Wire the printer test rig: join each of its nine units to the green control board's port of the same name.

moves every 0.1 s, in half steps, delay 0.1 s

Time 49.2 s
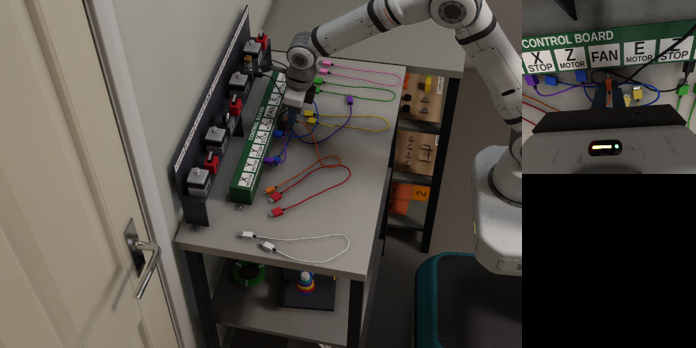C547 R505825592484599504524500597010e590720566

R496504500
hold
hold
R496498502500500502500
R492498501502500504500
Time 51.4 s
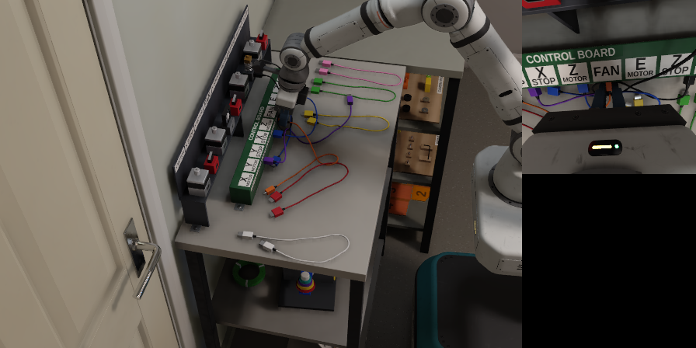C547 R500825592483598504524500597010e587722567

hold
hold
R504498500500502500510
R504498500500502500508
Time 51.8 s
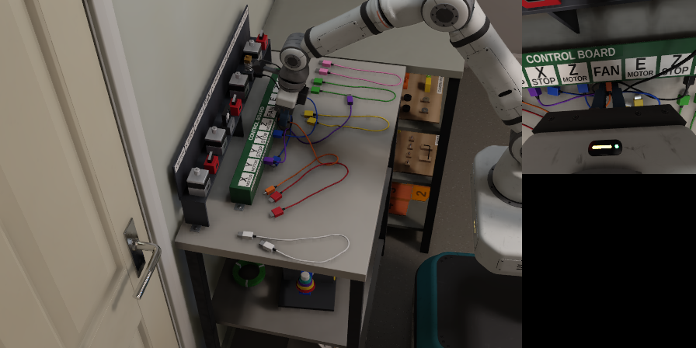C547 R500825592483598504523500597010e587722567

R504498500
hold
hold
hold
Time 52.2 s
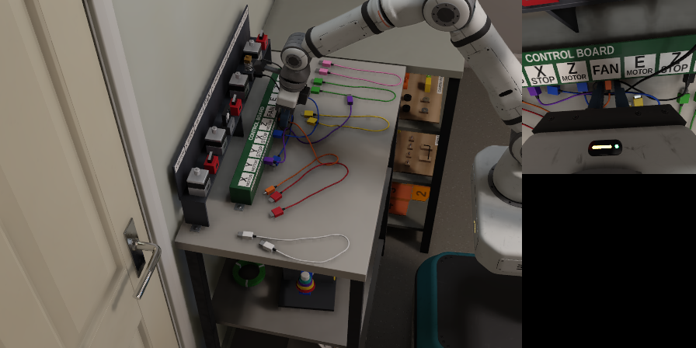C547 R501825592483598504524500597018e587721567

R500498500
R502484498500498500500
R502466496500498500496
R505450489500492500500
R507446479500484500500
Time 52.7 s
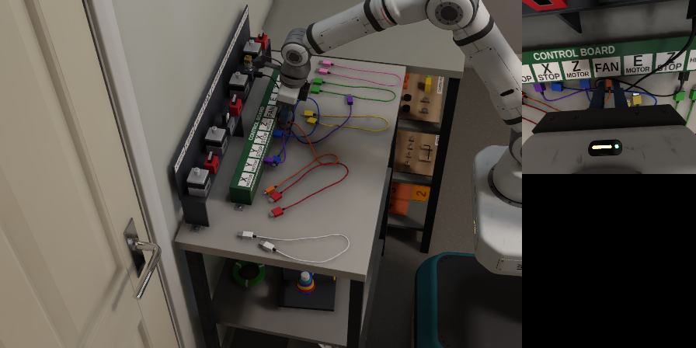C547 R501819592482598504522500598014e590719566

R504462470500464500500
R498480466500444500500
R493498461500432500500
R491502455500430500500
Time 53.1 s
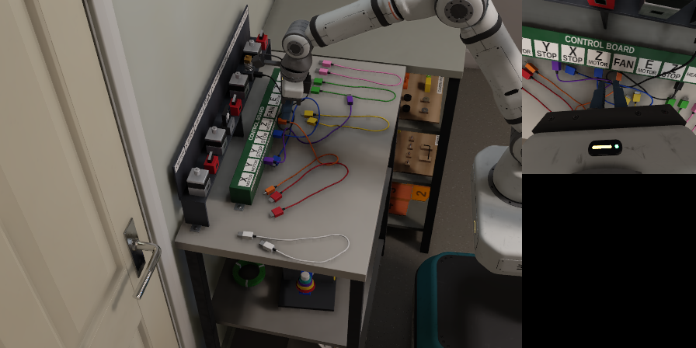C547 R501814585482598498487500599014e592718564

R492504451500432500500
R490504452500432500500
R489504454500432500500
R491504455500432500500
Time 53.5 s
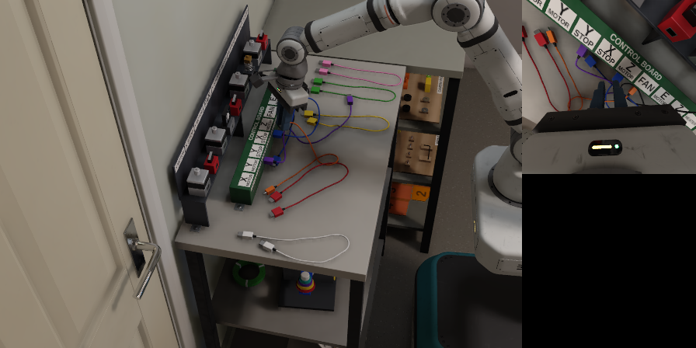C547 R499815575486598490441500581014e590719562

R493504457500438500500
R492504465500448500500
R495502475500464500500
R496500483500478500500
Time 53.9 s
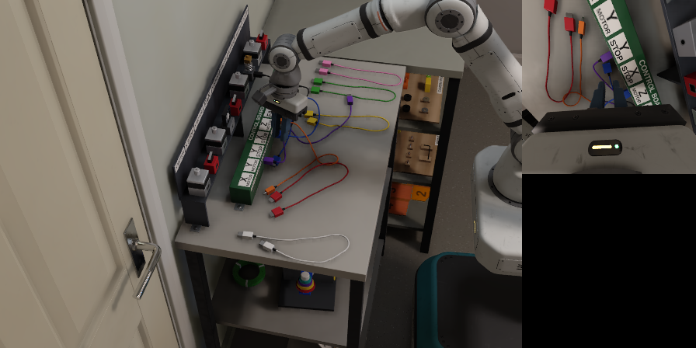C547 R498816567491599486416500554014e586721560

R501498492500490500500
R500500498
hold
hold
R495508493500494500500
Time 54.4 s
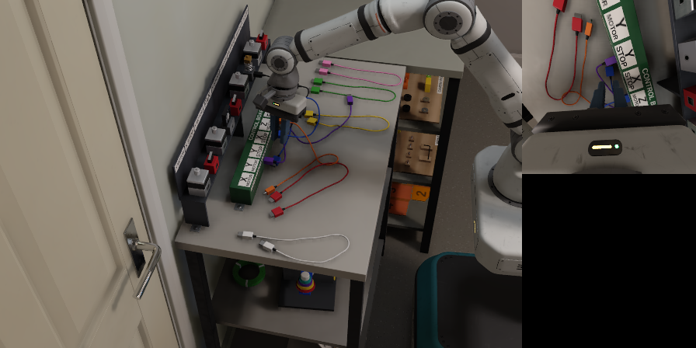C547 R498815566491599485413500550014e586721560

R491518487500490500500
R490530485500488500500
R491536487500488500500
R495538491
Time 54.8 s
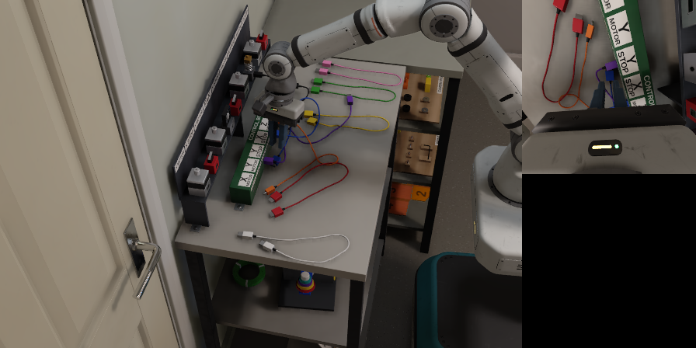C547 R496820564492599485410500544014e582724559

R500538498
R506528503
R509516505500500502511
R511506511
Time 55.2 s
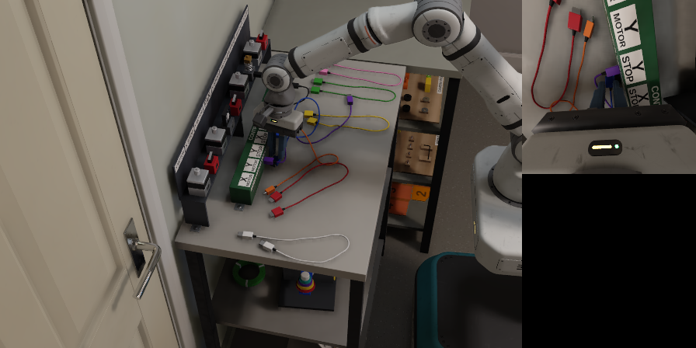C547 R496827563493599484409500542014e581725560

R510502519500500500500
R507502523
R506504521
R505510513
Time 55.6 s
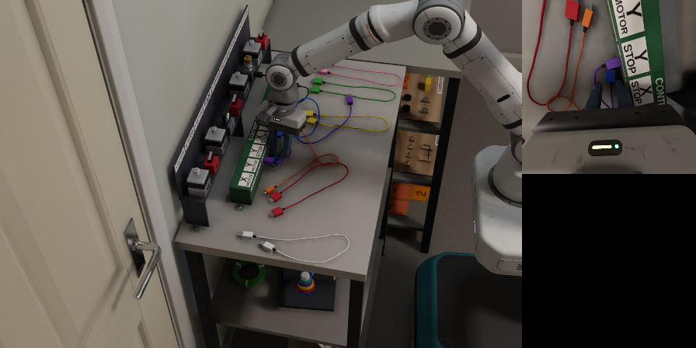C547 R498827567492598484409500542025e581725562

R504516504
R498514496
R497506490
R496502485
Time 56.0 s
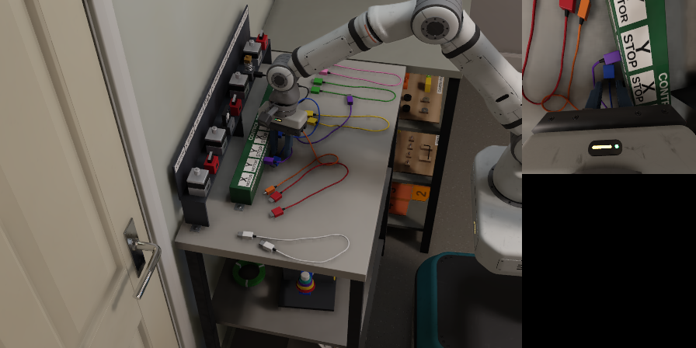C547 R498830568492598484409500542025e580726562

R498500484
R496500483
R496498483
hold
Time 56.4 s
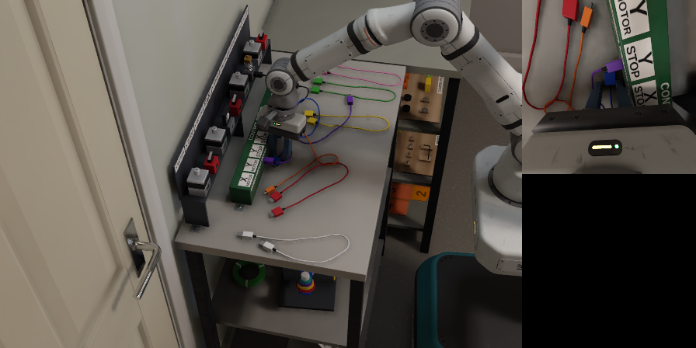C547 R497830564492598484409500542025e580726560

hold
R500500500
R500500498500500500475
hold
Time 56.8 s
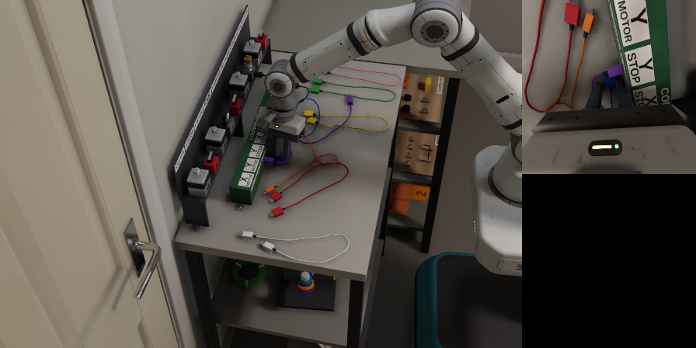C547 R497830563492598484409500542024e580726560

hold
hold
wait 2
R505492513
R505480523
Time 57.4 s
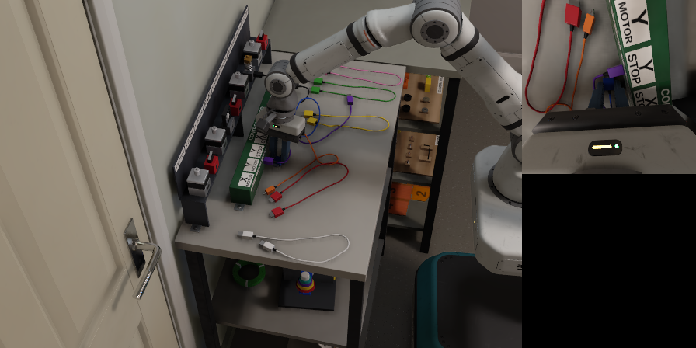C547 R497830564492599485409500542018e580726560

R506452519
R503428506500502500500
R502426500500520500500
R502442502498540500500
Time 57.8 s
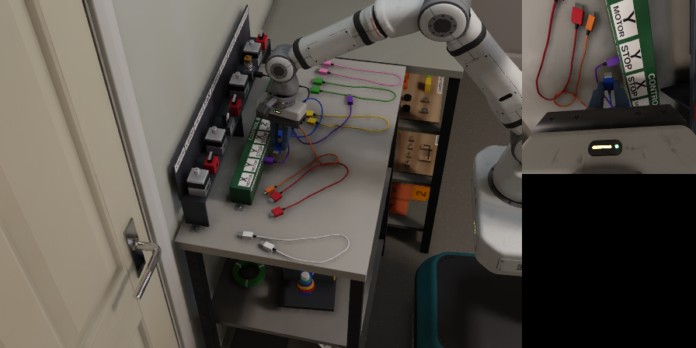C547 R498818566491598485411499546018e585722560

R502458502498554502500
R504466500498562502500
R504470500498566502500
R504470500498568502500
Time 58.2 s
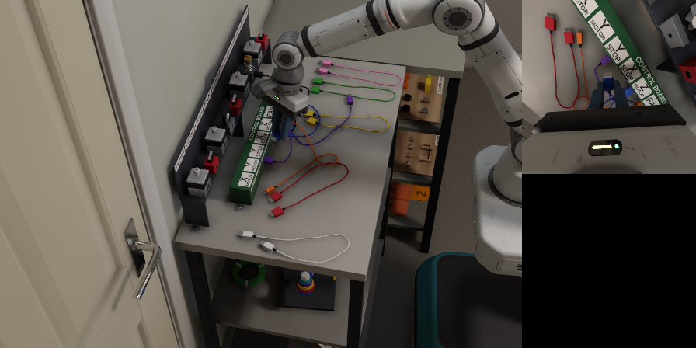C547 R499810567484598488439500579018e591717559

R504470500498568502500
R506470501500568502500
R504470500500568502500
R504472500500566502500
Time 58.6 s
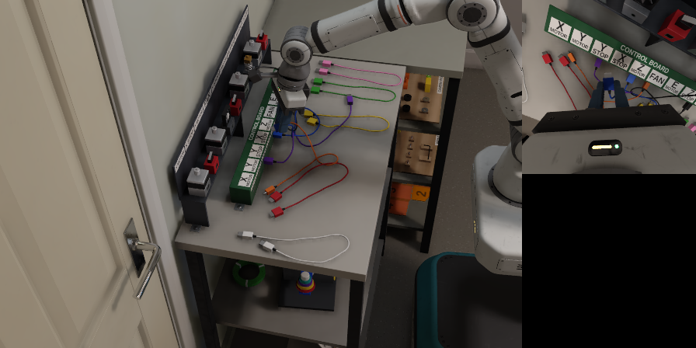C547 R499804567479598497483500599018e597714556

R504474500500560502500
R502478500500550502500
R502484500500536502500
R502490500500522502500
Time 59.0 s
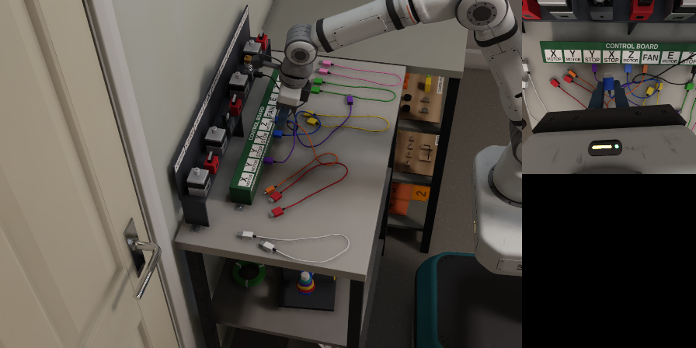C547 R500800567477597505519500598018e600712554

R502496500500510500500
R500498500500504500500
hold
hold
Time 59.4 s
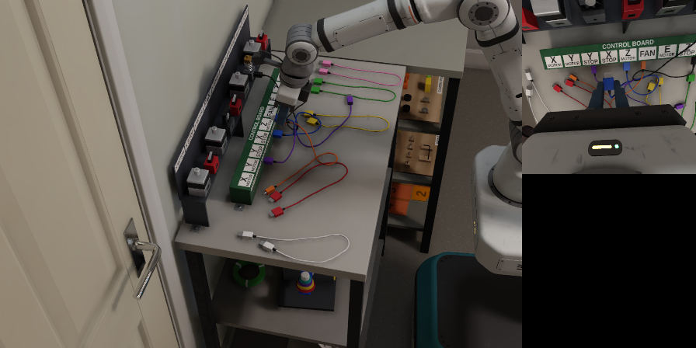C547 R500799567477597506524500597018e600712554

R496502514
R492504531
R485508555
R481510572
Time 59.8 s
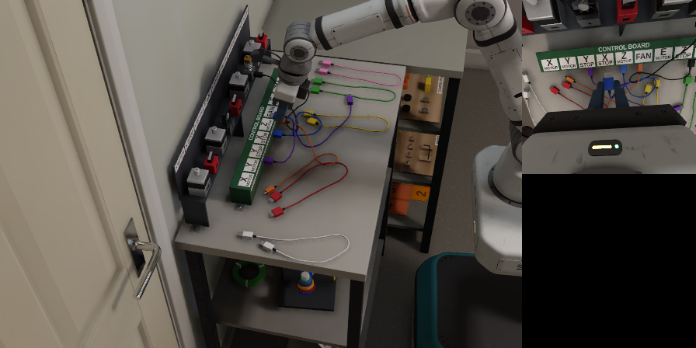C547 R498800573477597506524500597018e598713556

R480514586
R477514594
R477514592
R476516582
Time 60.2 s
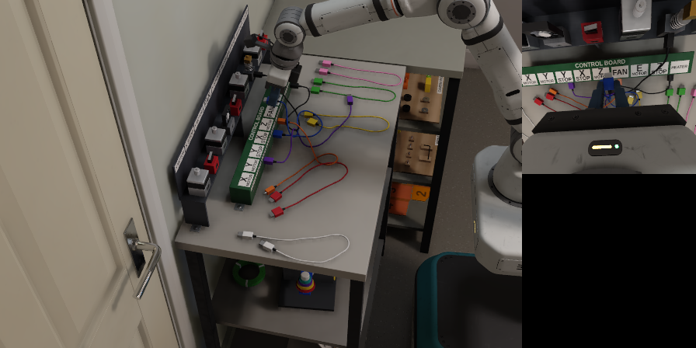C547 R493803591478597505524500597018e591718564

R473516561
R469514539
R471512521
R477510509
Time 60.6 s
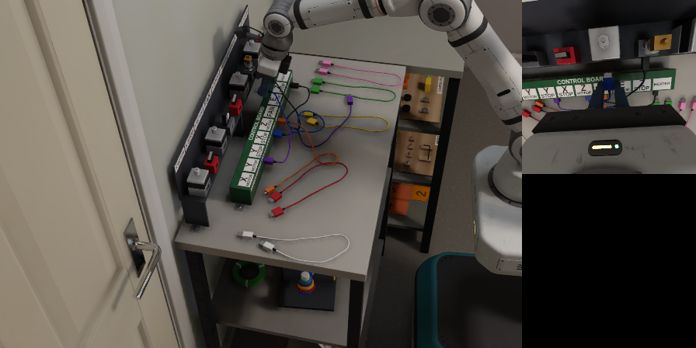C547 R487806601478597506524500597018e585724569

hold
R496500500
hold
hold
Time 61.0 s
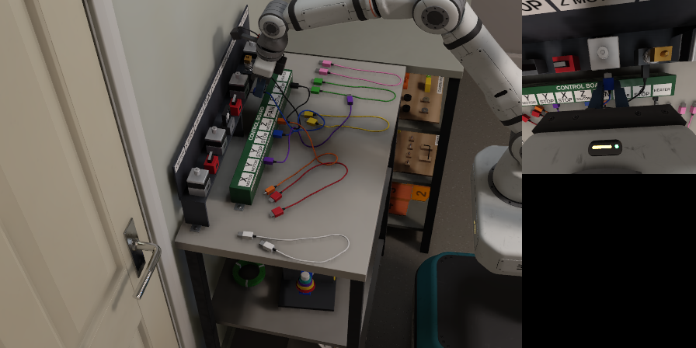C547 R486807601477597506524500597018e583725570

hold
R496500502
R492500501500500498500
R492500501
R496500502
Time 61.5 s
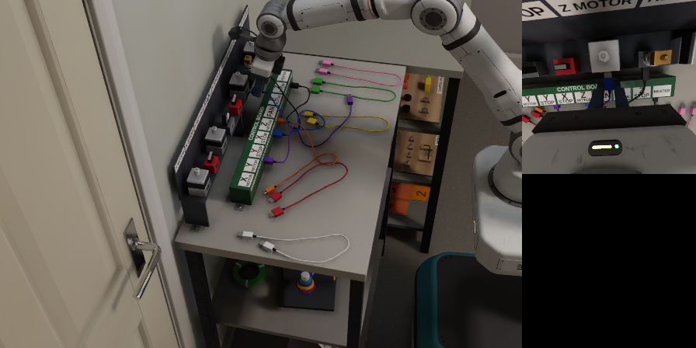C547 R485807601478597506524500597018e582726570

R498498502
R496498502
hold
R496500502
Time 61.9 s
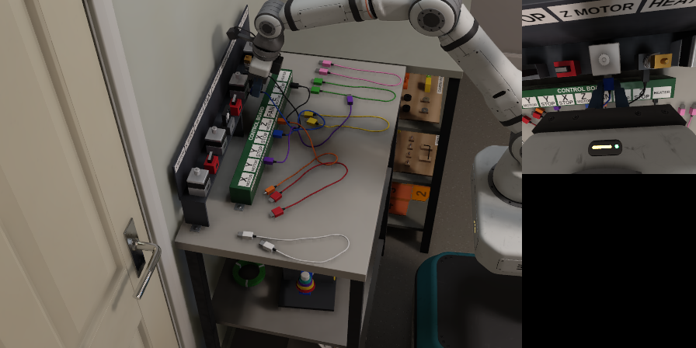C547 R484807601478597506524500597018e581727570

R500498500
R502498500
hold
hold
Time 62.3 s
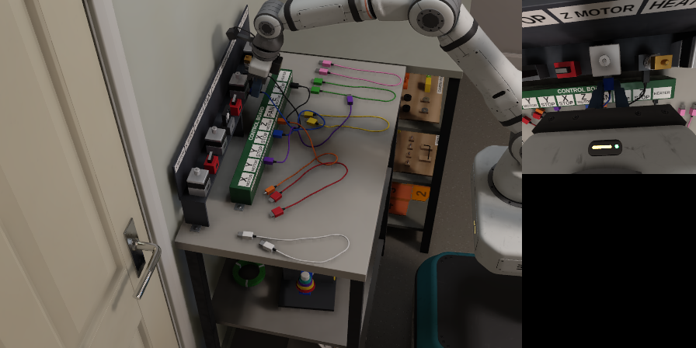C547 R484807601478597506524500597018e582727570

hold
R500500500
hold
R496500502
R490500503
R487500505500500502500
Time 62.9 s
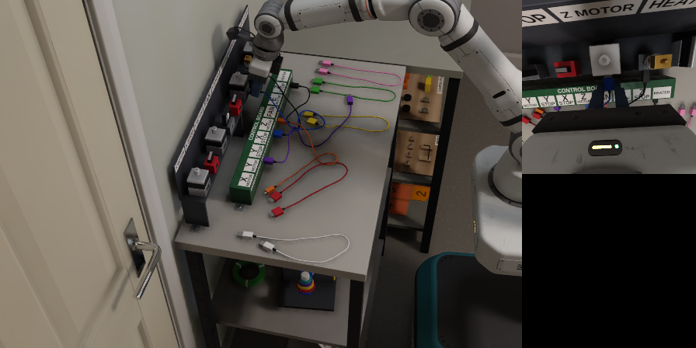C547 R484807602479597506524500597018e581728570

R485500504
R481500506502500504500
R477500507501500506500
R475500507
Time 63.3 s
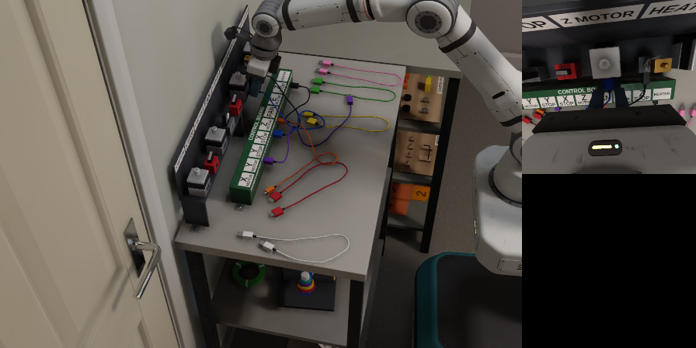C547 R483807602479598505524500597018e580729571

R471500509503500508500
R471500509
hold
hold
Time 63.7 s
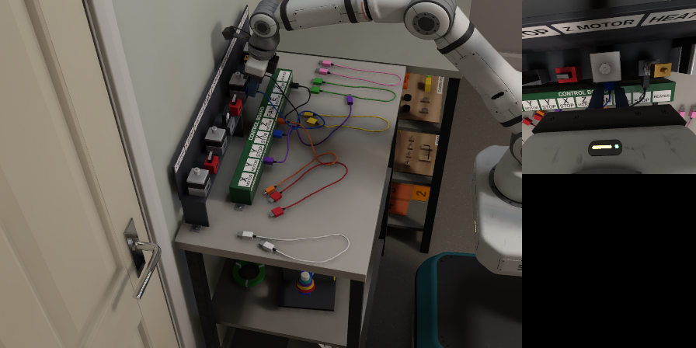C547 R482807602479598505524500597018e579730571

R487500505502500504500
R496500502
R502500500500500502500
R504498500500500500500
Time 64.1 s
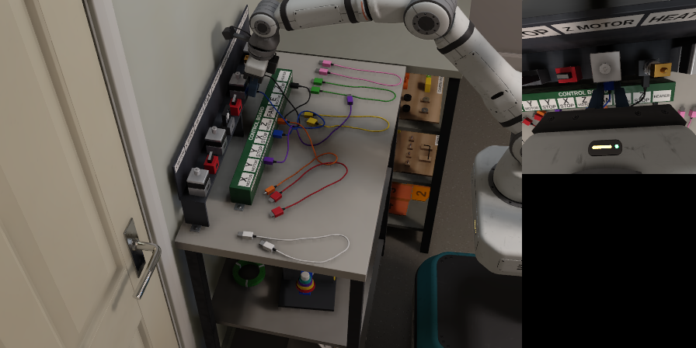C547 R482807602478597506524500597018e580728571

R506498501
hold
hold
R502498500500500500500
hold
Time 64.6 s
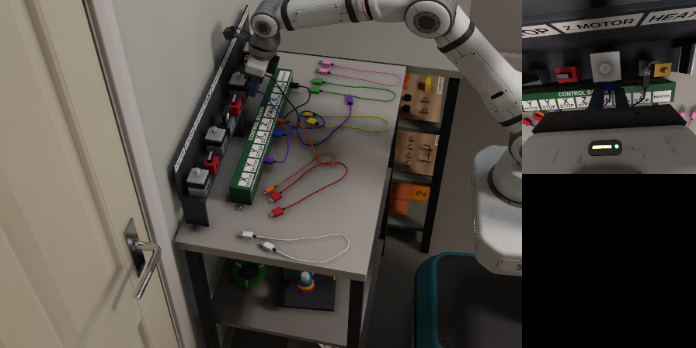C547 R482807602478597505524500597018e580728571

hold
hold
R502498500500500500510
R502498500500500500506
hold
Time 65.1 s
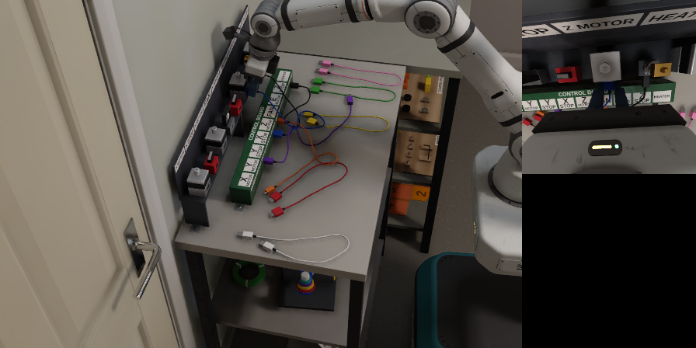C547 R482807602478597505524500597026e580728571

hold
hold
hold
R500494500
R502482500
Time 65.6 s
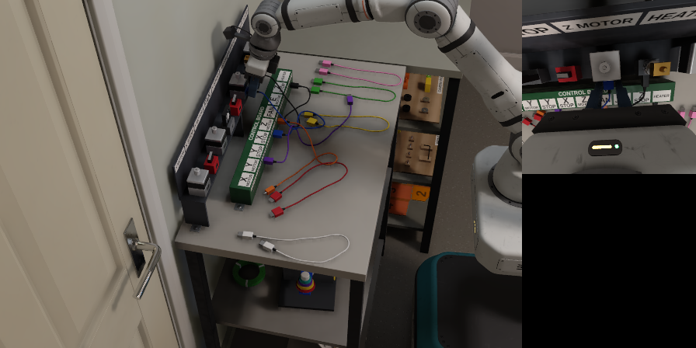C547 R482807602478597505524500597024e580728571

R512472501500506500500
R533472508500518500500
R557478515500534498500
R580488522498550498500
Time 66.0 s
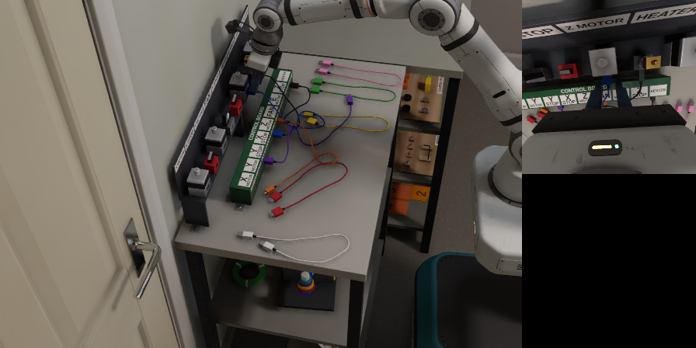C547 R486802603479597507532500595024e585724570

R594496523498560498500
R600504524498562498500
R600508524498562498500
R598516524498562498500
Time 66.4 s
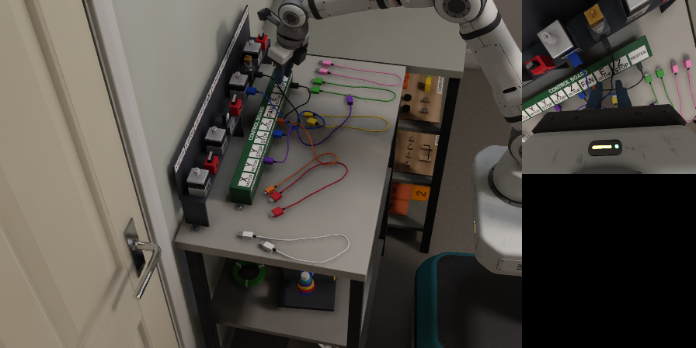C547 R505802608484598514568501573024e598715568

R598520526498562498500
R598522526498562498500
R596524525498564498500
R594526523498564498500
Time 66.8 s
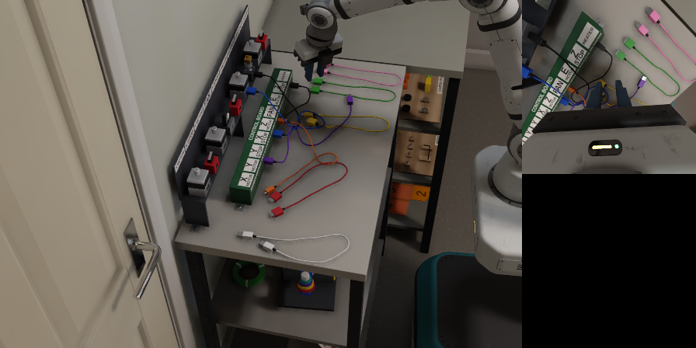C547 R526806613492598518593501537024e607711567

R586532520498560498500
R569538516498552500500
R547540512498540500500
R527532507500528498500
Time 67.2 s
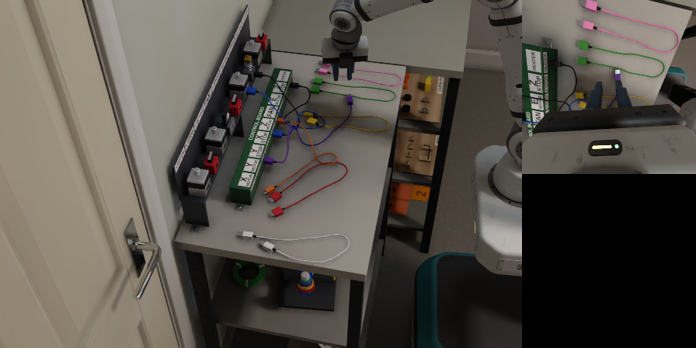C547 R542813617500598518600501497024e611709568

R514520504500516498500
R506508501
hold
hold
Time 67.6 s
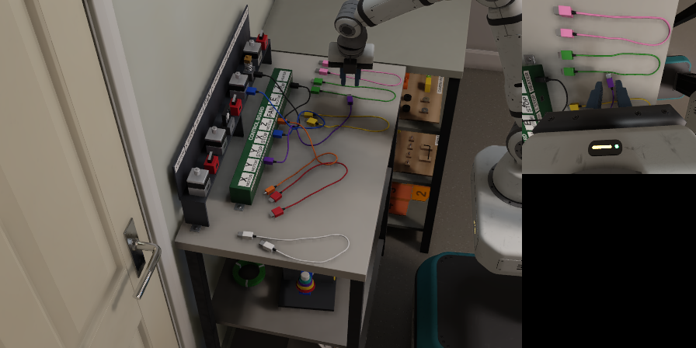C547 R545817618502598518599500487024e611710569

hold
hold
R500508496500494500500
R501516492500488500500
R499526488500480500500
